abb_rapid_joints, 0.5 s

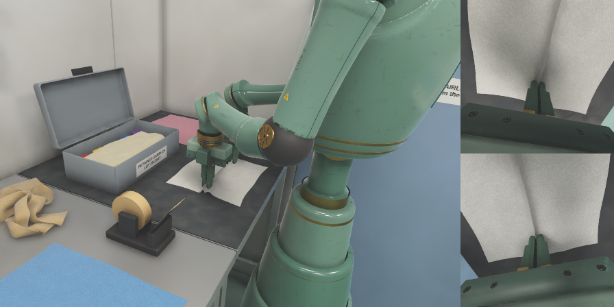R joints 3 10 -38 95 44 -109 -12, 287 -103 13, 0 0 -100, 100 -9 0, 2. L joints 11 10 -47 88 48 -106 -17, 307 72 13, 0 -1 -100, -99 10 -1, 2. Torso joints 530. Base. Camera 57 779 455, 24 -88 -42, -95 -30 9
T_ROB_R: MoveAbsJ [2.7,10.0,-38.0,94.5,43.8,-108.8,-11.5], vmax, fine, tool0;
T_ROB_R: g_MoveTo 2.4;
T_ROB_L: MoveAbsJ [11.2,9.8,-47.0,88.3,47.8,-106.1,-16.5], vmax, fine, tool0;
T_ROB_L: g_MoveTo 1.9;
Set_torso [530.5];
Set_base [0.0,0.0,0.0];

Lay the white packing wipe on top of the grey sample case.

T_ROB_R: MoveAbsJ [2.1,9.8,-37.4,97.4,44.2,-111.8,-9.9], vmax, fine, tool0;
T_ROB_R: g_MoveTo 0.0;
T_ROB_L: MoveAbsJ [10.6,10.4,-46.4,91.6,48.5,-108.8,-15.1], vmax, fine, tool0;
T_ROB_L: g_MoveTo 0.0;
Set_base [0.0,-0.1,0.0];
